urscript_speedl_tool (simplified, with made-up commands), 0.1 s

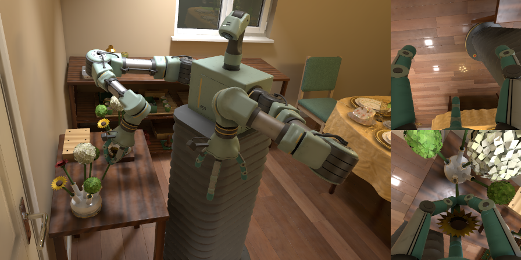R -241 718 965, -37 92 -11, -33 -2 95, 2, tips 0 -6 145, 9 4 145, -10 5 145. L 123 563 716, 0 100 0, -68 0 74, 142, tips 0 82 147, 71 -41 147, -71 -41 147. Base. Camera 940, 5 50 87, 99 -10 0

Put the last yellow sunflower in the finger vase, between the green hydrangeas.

right: speedl(in_tool([0.003, 0.001, 0.004, 0.00, 0.00, 0.00]), a=5)
right: rq_move(255)
right: set_thumb([0.000, -0.018, 0.009])
right: set_index([0.018, 0.009, 0.010])
right: set_middle([-0.019, 0.009, 0.009])
left: speedl(in_tool([0.000, 0.000, 0.000, 0.00, 0.00, 0.00]), a=5)
left: rq_move(0)
left: set_thumb([0.000, 0.000, 0.000])
left: set_index([0.000, 0.000, 0.000])
left: set_middle([0.000, 0.000, 0.000])
set_base([0.000, 0.000, 0.00])
